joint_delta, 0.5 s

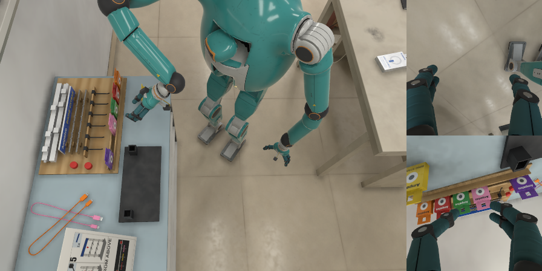R joints 109 37 -111 112 66 -92 72, 475 -173 926, 47 -54 -70, 83 53 16, 55, tips 0 -36 146, 12 36 147, -12 36 147. L joints 4 30 -70 40 -153 11 -41, 29 364 351, 0 0 -100, 2 -100 0, 126, tips 0 75 145, 12 -74 147, -12 -74 147. Torso joints 481. Base. Camera 748 351 1916, -33 -23 -92, -62 79 3

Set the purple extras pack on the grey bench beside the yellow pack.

R479409540179519565273501t500500500i500500500m500500500 L500500500500499500500500 B500500500
